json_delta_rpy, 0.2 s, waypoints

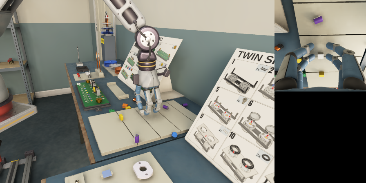R 536 -520 35, 2 -3 -100, -71 -70 1, 31, tips 18 -24 147, 18 24 146, -18 24 146, -18 -23 147. Base. Camera -45 -692 339, 87 32 -37, 35 -94 0

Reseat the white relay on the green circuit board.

{"arm": {"position": {"x": 0.0, "y": 0.1, "z": -5.3}, "thumb": {"thumb_x": 0.0, "thumb_y": 0.7, "thumb_z": -0.1}, "index": {"index_x": 0.0, "index_y": 0.1, "index_z": -0.1}, "middle": {"middle_x": 0.0, "middle_y": 0.1, "middle_z": -0.1}, "ring": {"ring_x": 0.0, "ring_y": 0.5, "ring_z": -0.1}}}
